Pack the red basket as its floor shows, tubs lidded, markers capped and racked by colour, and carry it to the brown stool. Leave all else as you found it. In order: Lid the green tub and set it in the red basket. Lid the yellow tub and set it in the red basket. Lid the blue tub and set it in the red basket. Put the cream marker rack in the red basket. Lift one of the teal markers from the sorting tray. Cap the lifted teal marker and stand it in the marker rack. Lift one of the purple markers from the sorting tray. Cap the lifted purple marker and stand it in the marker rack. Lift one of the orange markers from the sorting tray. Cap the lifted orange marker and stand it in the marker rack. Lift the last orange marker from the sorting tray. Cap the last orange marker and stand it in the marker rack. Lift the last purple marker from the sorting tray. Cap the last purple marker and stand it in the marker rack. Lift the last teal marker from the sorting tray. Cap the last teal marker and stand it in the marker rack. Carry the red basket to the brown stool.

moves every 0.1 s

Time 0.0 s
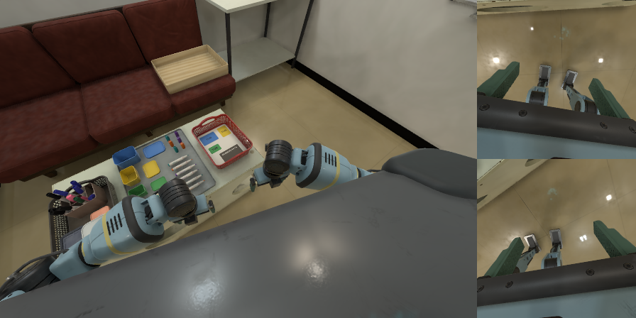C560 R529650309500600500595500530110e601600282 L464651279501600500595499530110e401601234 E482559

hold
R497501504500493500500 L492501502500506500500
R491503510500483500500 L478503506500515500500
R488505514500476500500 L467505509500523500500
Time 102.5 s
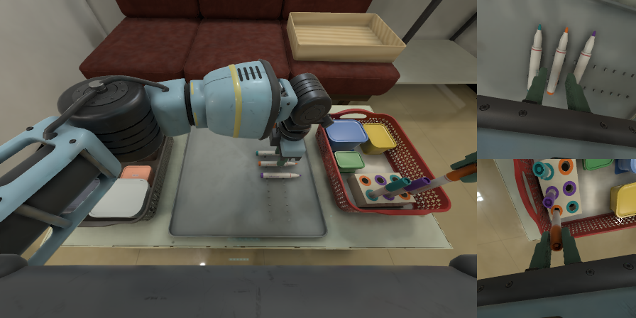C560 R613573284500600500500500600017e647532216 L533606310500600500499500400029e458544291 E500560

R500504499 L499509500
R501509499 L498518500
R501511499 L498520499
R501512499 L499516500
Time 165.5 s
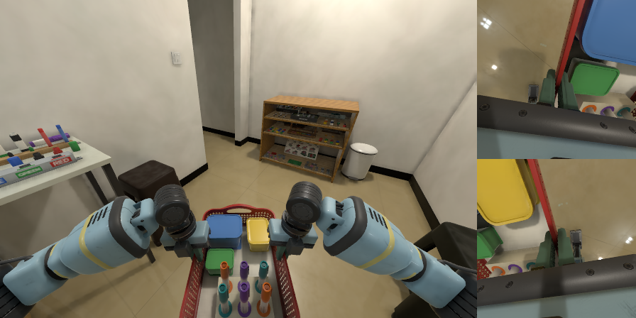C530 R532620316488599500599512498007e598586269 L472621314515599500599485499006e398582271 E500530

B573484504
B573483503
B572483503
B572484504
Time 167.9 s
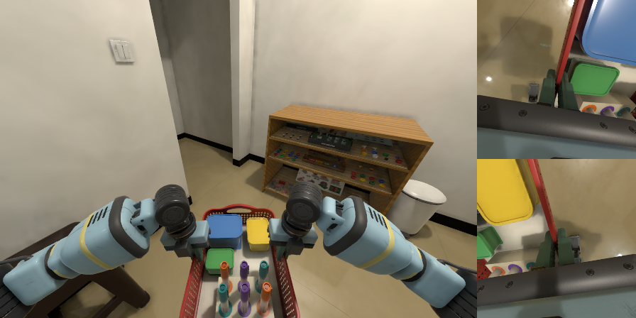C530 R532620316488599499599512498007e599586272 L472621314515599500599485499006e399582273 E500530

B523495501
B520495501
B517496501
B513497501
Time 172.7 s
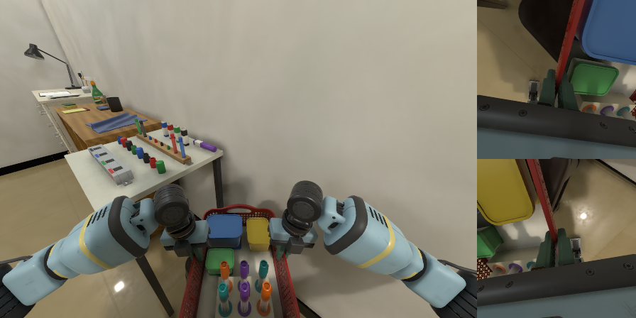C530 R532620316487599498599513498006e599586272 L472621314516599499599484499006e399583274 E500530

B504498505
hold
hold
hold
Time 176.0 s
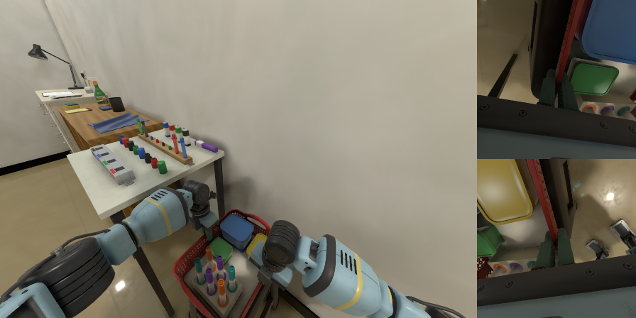C530 R520643311487599506577514438006e590602266 L473645346513599490577483439006e428580285 E500530

R503505499 L496505501
R503505499 L496505501
R503506499e502499500 L496505501
R502506499 L496505501
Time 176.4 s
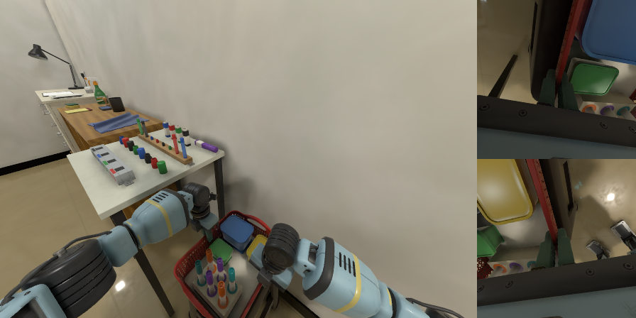C530 R520646311487599507577515438006e591602265 L473647346513599491577484439006e428581285 E500530

R503506499 L496506501
R500499500498501501500 L500499500500500500500
R501498500498501500500
hold
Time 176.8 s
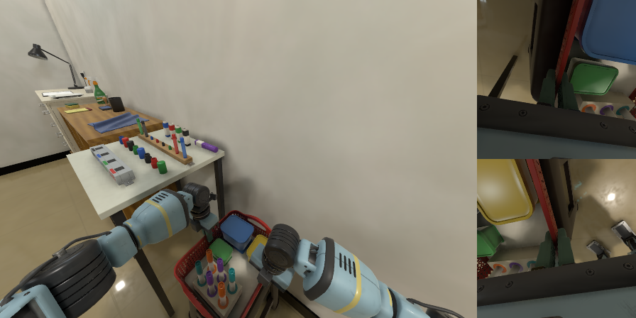C530 R520646311487599507577515438006e591602265 L473647346514599491577484439006e428581285 E500530

R501499499
hold
hold
R502501499498502499500 L499501500
R502503499500501498517 L499503500500500500517
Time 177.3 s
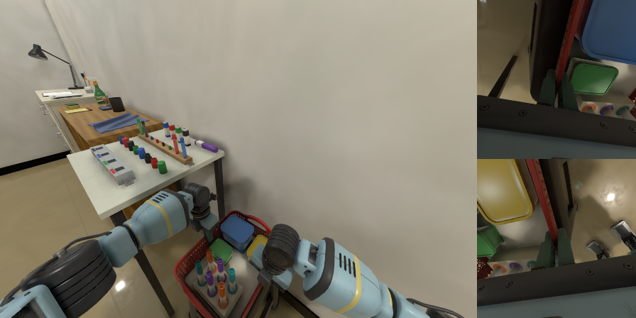C530 R520646311487599507577514438006e591602265 L473647346514599491577484439007e428581285 E500530

hold
L500502500
hold
R500498500 L500498500
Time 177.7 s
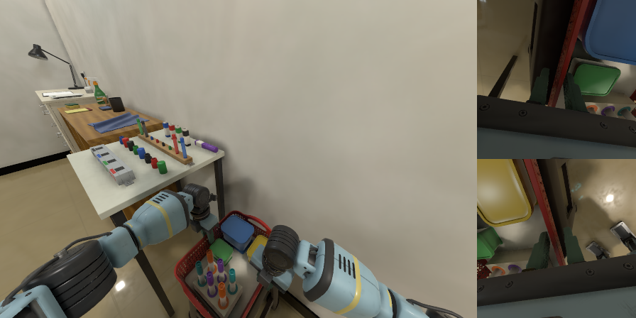C530 R521647311488599507577513437023e591602265 L473648346514599490577483439023e429582285 E500530

R501486499 L499486501
R502472496 L497471501
R502460489 L497459493
R501454482e509482511 L499454482
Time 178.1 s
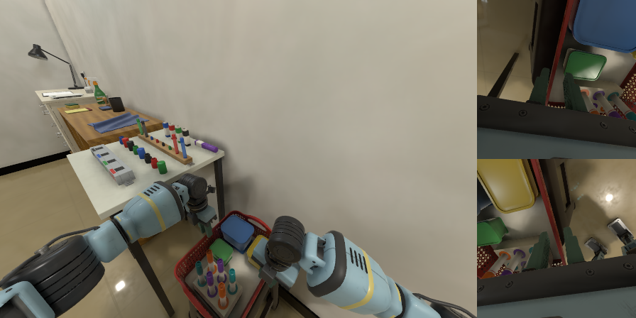C530 R521633307488599507577514437023e592600267 L472634344513599491577484439023e423579285 E500530

R499456478e513472517 L502456475
R498463475e513467518 L503463472
R498471477e511467516 L503471474
R498477482e508471514 L503477480
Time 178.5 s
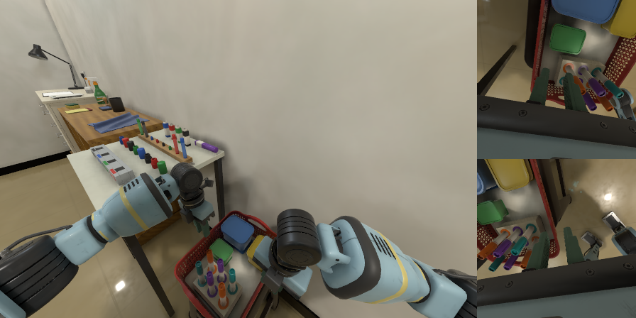C530 R520619299488599507577514437023e597587274 L473620334513599491577484438023e413576284 E500530

R499488490e504483508 L502488489
R499496497
R500499500500499500500
R500500500
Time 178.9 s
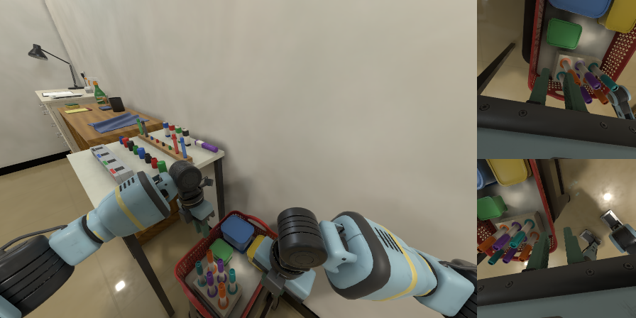C530 R520616296488599507577514438023e599582276 L473617331513599491577484438023e411576283 E500530

hold
hold
L500500500
hold
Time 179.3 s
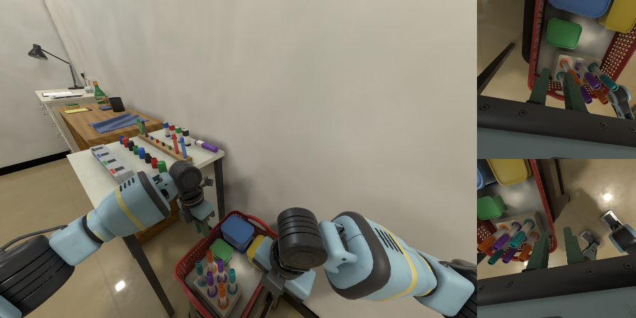C530 R520616296488599507577514438023e598582276 L473617331513599491577484438023e411576283 E500530

hold
hold
hold
hold
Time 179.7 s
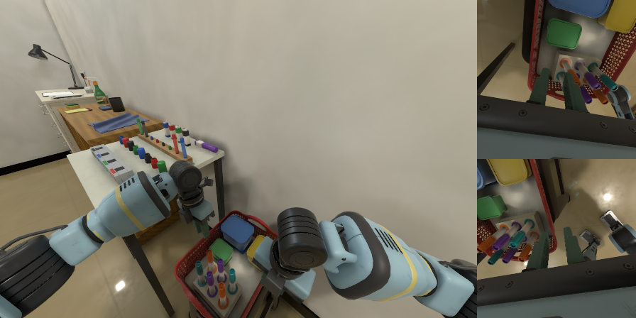C530 R520616296488599507577514438023e598582276 L473617331513599491577484438023e411576283 E500530

done
